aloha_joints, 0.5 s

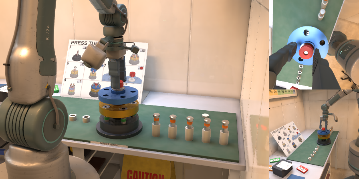R joints -8 9 118 0 53 -96, 455 62 196, 1 0 -100, -97 -25 -1, 52. Torso joints 44. Base. Camera -405 -563 556, 80 50 -34, 53 -85 -1
[-0.143, 0.150, 2.055, 0.003, 0.924, -1.683, 0.58, 0.044, 0.000, 0.000, 0.000]

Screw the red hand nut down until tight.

[-0.111, 0.182, 2.015, -0.004, 0.936, -2.705, 0.50, 0.044, 0.000, 0.000, 0.000]
